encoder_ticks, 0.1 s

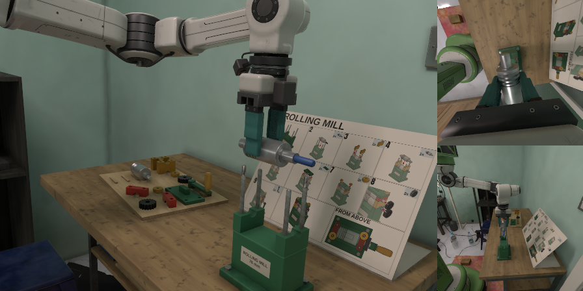R joints 62 78 79 85 -77 -100 16, 188 -504 252, 0 1 -100, 33 -94 0, 41. Torso joints 502. Base. Camera -355 -210 393, 91 -35 -23, -35 -93 4
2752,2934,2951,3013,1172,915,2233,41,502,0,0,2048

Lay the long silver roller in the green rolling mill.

2782,2928,2954,2985,1184,929,2232,1,502,0,0,2048
